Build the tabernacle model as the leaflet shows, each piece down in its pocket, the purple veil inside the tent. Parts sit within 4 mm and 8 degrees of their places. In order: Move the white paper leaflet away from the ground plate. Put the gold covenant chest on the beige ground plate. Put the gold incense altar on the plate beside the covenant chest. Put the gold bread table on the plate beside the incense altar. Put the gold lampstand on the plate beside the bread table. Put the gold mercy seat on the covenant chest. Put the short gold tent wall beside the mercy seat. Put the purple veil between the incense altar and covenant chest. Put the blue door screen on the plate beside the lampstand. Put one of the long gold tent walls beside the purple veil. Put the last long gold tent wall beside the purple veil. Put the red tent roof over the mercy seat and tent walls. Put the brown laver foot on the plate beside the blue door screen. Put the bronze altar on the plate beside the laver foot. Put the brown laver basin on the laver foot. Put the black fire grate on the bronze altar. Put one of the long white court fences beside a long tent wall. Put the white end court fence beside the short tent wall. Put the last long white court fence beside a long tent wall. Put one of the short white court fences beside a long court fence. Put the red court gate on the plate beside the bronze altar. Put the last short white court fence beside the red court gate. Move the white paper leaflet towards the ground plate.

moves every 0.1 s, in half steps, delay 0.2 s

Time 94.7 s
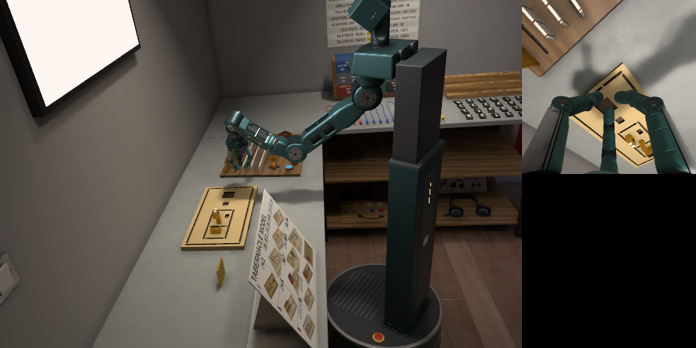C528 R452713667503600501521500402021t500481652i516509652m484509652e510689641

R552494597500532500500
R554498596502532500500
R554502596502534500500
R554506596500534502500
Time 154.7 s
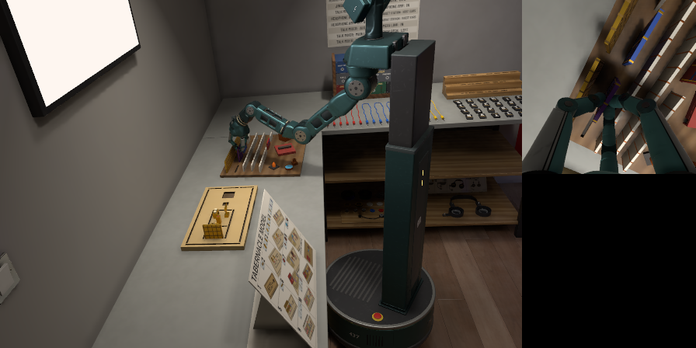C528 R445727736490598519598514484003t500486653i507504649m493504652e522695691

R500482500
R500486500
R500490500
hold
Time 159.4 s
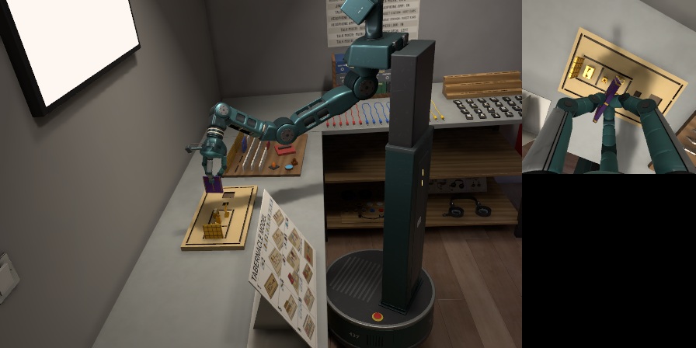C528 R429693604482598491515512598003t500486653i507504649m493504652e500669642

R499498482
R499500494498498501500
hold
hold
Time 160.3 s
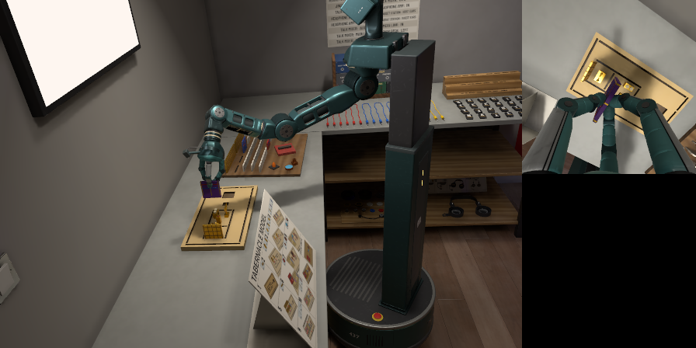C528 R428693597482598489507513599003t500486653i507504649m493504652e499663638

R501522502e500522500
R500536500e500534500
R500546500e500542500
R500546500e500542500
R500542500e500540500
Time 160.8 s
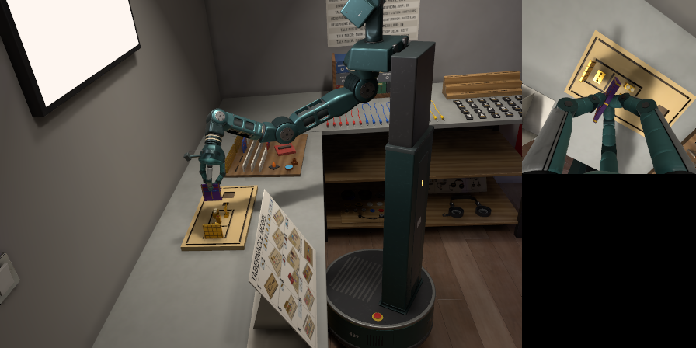C528 R429697597482598489507513599003t500486653i507504649m493504652e499668638

R500538500e500538500
R501538502e500538500
R501536502e500536500
R500532500e500534500
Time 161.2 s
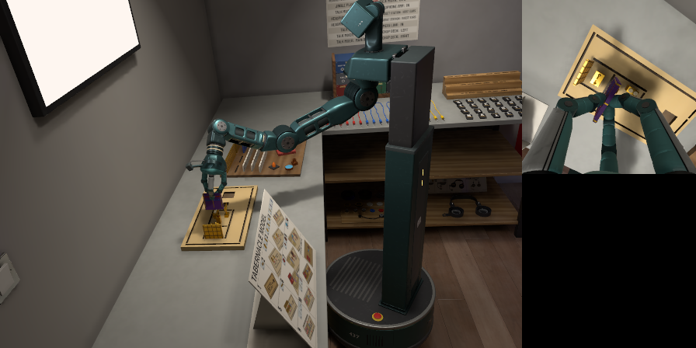C528 R428707597482598489507513599003t500486653i507504649m493504652e499677638

R502534499e499536498
R502534499e499536498
R500536500e500536500
R500534500e500536500
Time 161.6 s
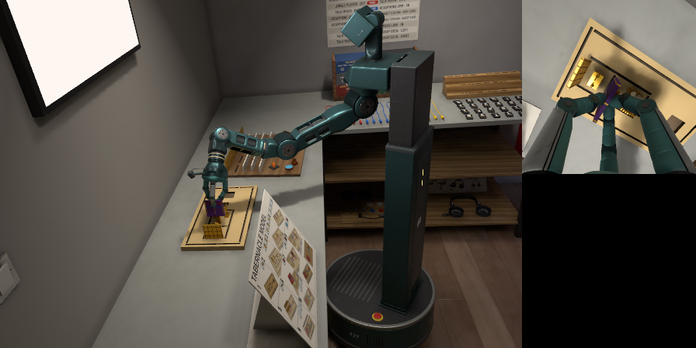C528 R429715597482598489507513599003t500486653i507504649m493504652e499685638

R500530500e497534499
R500516500e497524499
hold
hold
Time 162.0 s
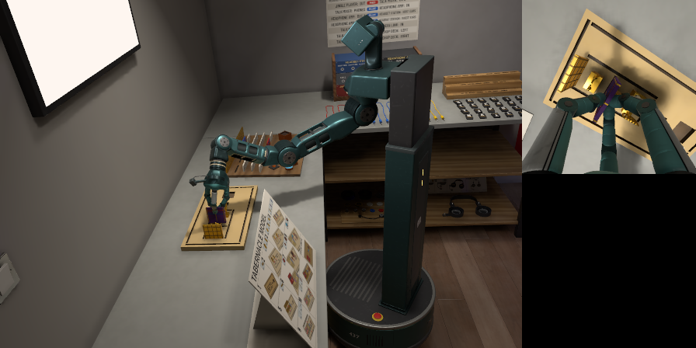C528 R429722597482598489507512599003t500486653i507504649m493504652e499692638

hold
hold
hold
R501504502
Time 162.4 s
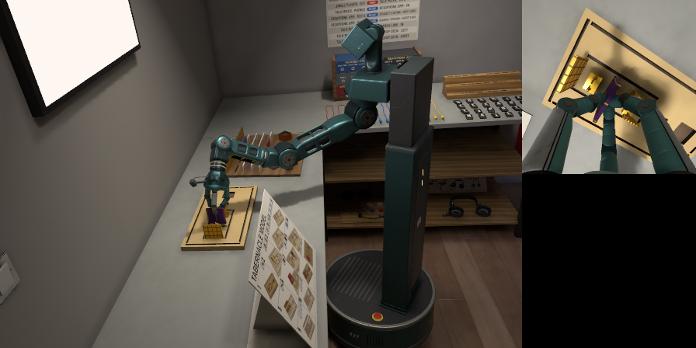C528 R429723597482598489507513599003t500486653i507504649m493504652e499693638

R501506502
R500508500503500501500
R500510500
R502510499
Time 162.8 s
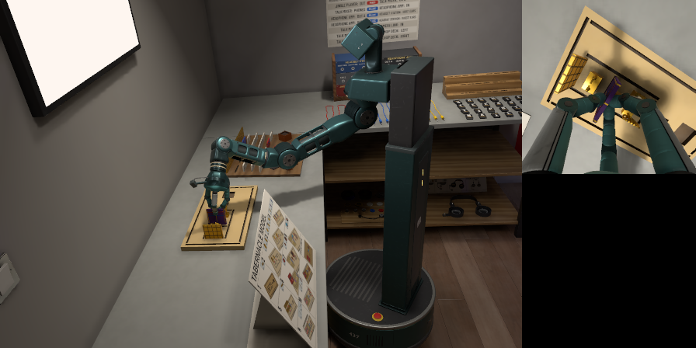C528 R429724597482598489507512599003t500486653i507504649m493504652e499694638

R500510500
R500510500
R501510502
R501510502
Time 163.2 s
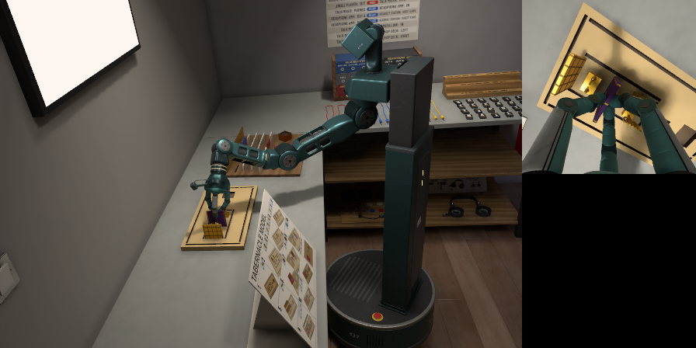C528 R429726597482598490507511599003t500486653i507504649m493504652e499695637

R500510500
R500508500
hold
hold
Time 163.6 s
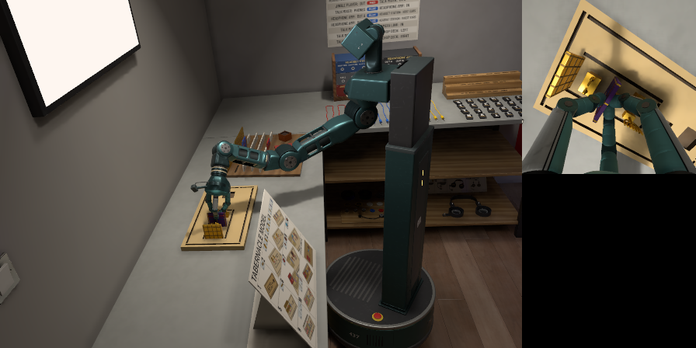C528 R429728597482598490507511599003t500486653i507504649m493504652e500696637

Rt500505498i497498499m505497498
Rt500499500i499500500m500500501
Ri501500500m499500500
Rt500499500i502501500m499501500
Rt500499499m498501499
R500502500t500498500i503502500m497502500
Rt500495500i506504501m490506500
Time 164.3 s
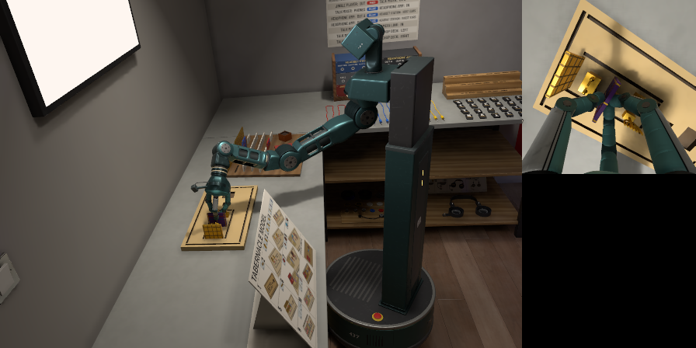C528 R429728597482598490507511599006t500484653i508505650m492504652e500696637

Rt500496500i506504502
Rt500499500i505503502m494503501
hold
Ri502501501
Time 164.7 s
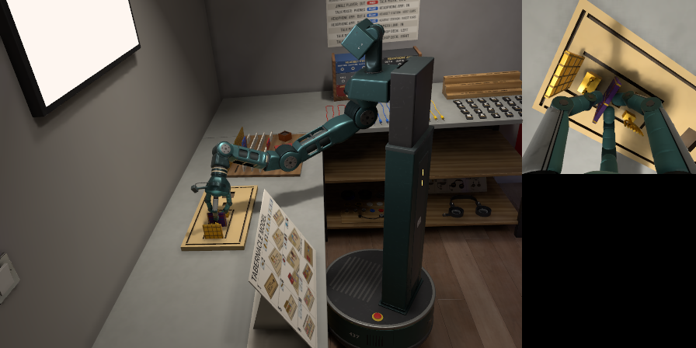C528 R429728597482598490507511599019t500479653i513508651m485509652e500696638

hold
hold
R500492500
R499486498
R501480497
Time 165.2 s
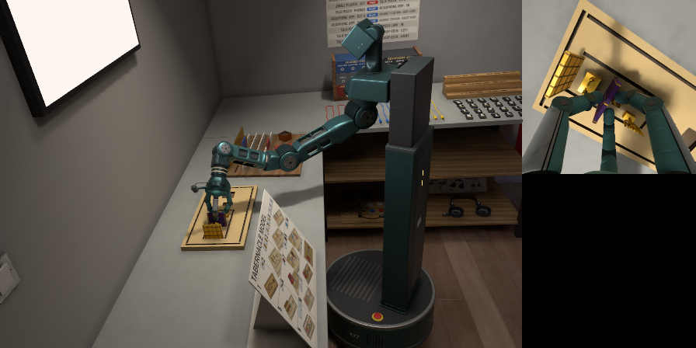C528 R429728597482598490507511599022t500480653i516509652m483510653e500696637

R502476499
R501468502
R500462504
R500458516499504498500
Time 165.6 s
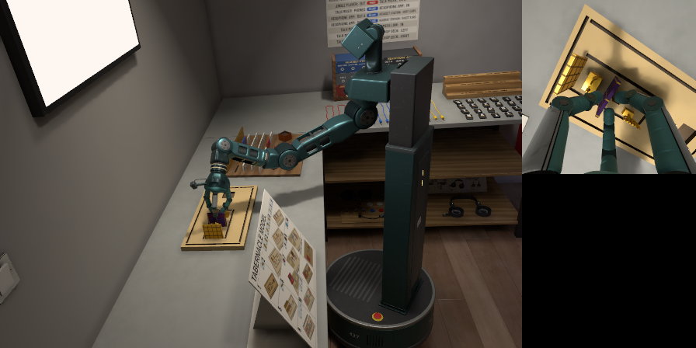C528 R429724597482598490507511599022t500480653i516509652m483510653e499694637

R503460533499510498500
R506460561498520497500
R509464590497528495500
R510472608497530495500
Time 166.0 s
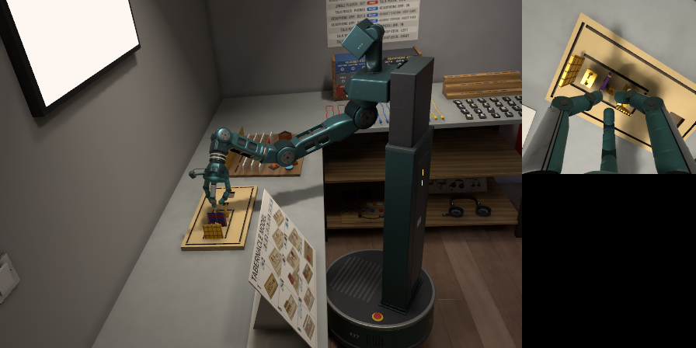C528 R429715602482598490513512598022t500480653i516509652m483510653e498691639

R512482611498530497500
R511488610498530497500
R511490610497532495500
R512492611497532495500
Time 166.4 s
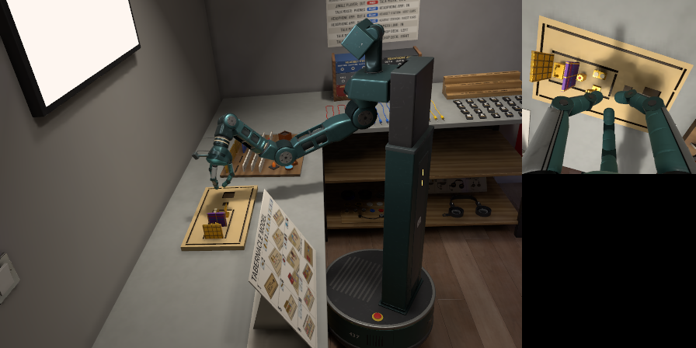C528 R431709625483598492535514593022t500480653i516509652m483510653e498697650

R512494611498530497500
R512496611498530497500
R514496610500530496500
R514496610500530496500
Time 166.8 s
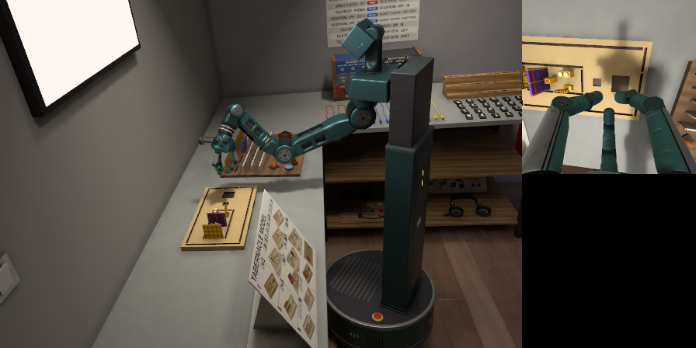C528 R434708649483598493556515582022t500480653i516509652m483510653e499701663

R513498609498532497500
R514500610499532498500
R514500610499532498500
R514500610497530499500
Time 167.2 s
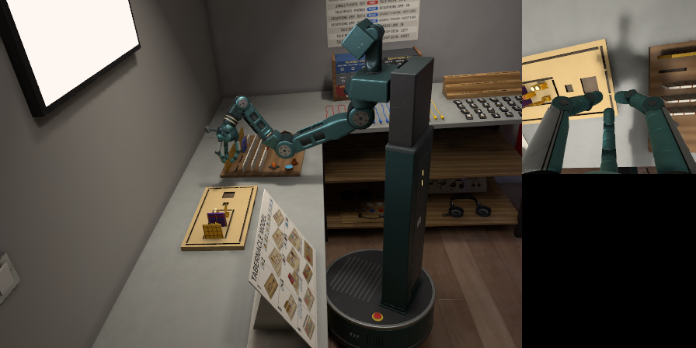C528 R437707673485599495574514566022t500480653i516509652m483510653e501702676

R514502610497530499500
R514502610499532498500
R514502610499532498500
R514504610499532498500
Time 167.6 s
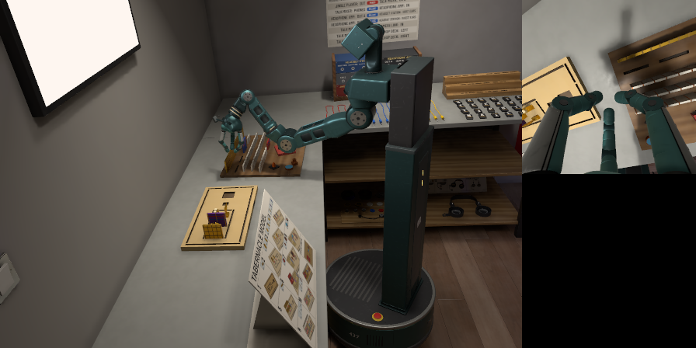C528 R440707697485599497587515547022t500480653i516509652m483510653e504702689

R515506612499530498500
R516508611500530500500
R515510609498532501500
R515512609498532501500
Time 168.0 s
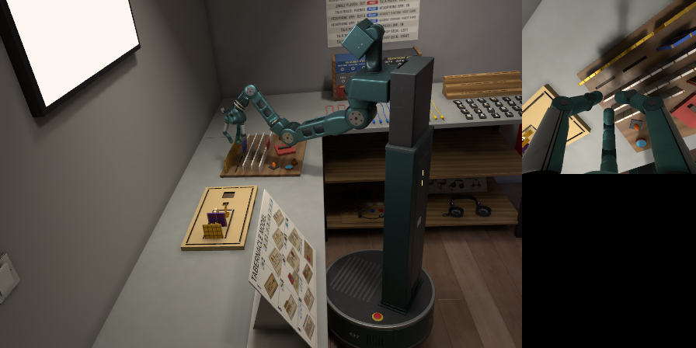C528 R443708721486599499596514525022t500480653i516509652m483510653e509699700

R515516609500532500500
R516524607500532500500
R515530600498532501500
R512536579498524501500
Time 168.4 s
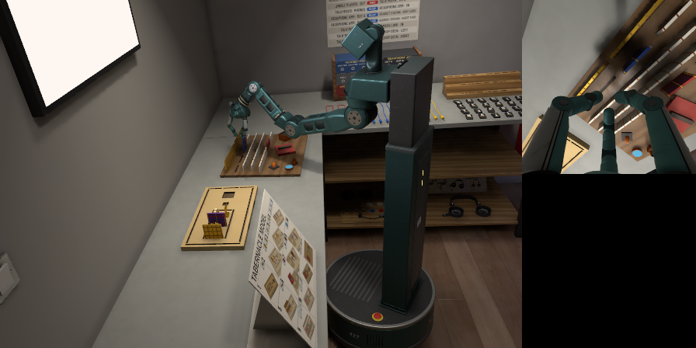C528 R446712745486599501599514501022t500480653i516509652m483510653e513695710

R507536552500516500500
R504528526503510501500
R501518509
R498510501
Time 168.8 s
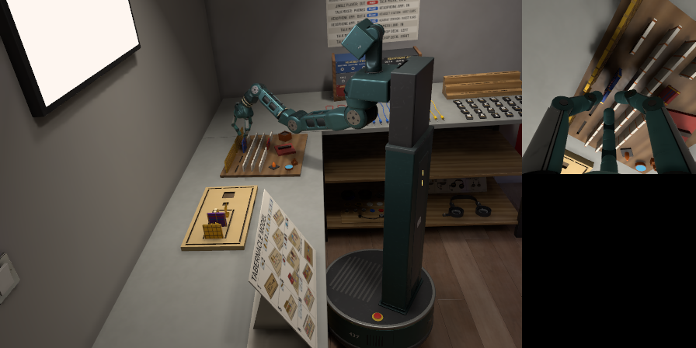C528 R449719760486599501598514485022t500480653i516509652m483510653e517693716

R498504501
R500502500
hold
hold
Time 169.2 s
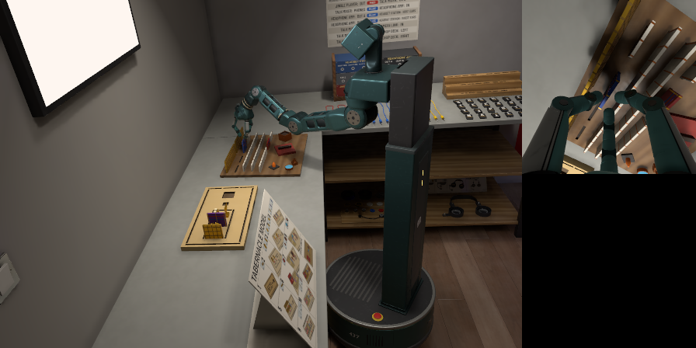C528 R449721761486599503598514484022t500480653i516509652m483510653e518694716

R500508500t500499500i502501501m499501500
R500518500499500498500i502501501
R500524500i501501500
R500528500
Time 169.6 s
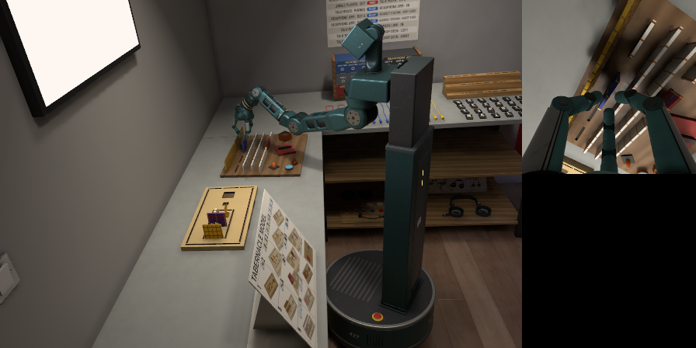C528 R449722761486599503598514484024t500480653i517510653m482510653e518695716

R500524500
R500518500
R500512500
R500510500
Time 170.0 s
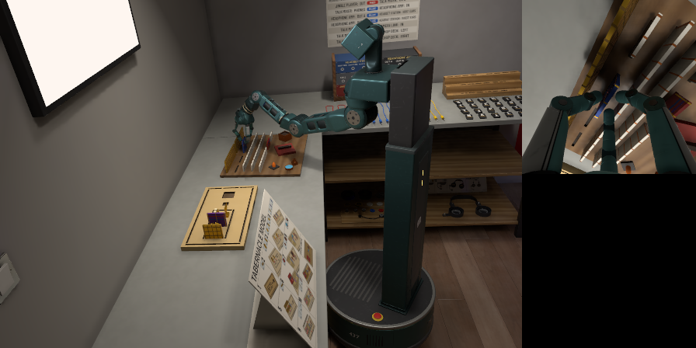C528 R449727761487599502598514484025t500479653i518510652m482510653e519697715

hold
hold
hold
Rt500506500i496497500m505497500
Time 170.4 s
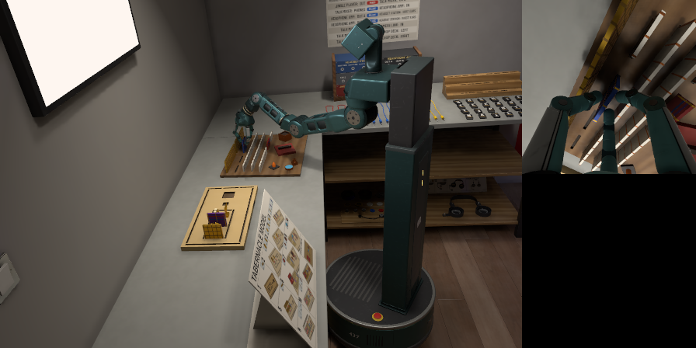C528 R449729761487599502598514484025t500479653i518510652m482510653e519698715

hold
Rt500506500i496497500m505497500
Rt500506500i495497500m505497500
Rt500506500i495497500m505497500
Rt500501499i495497499m506497499
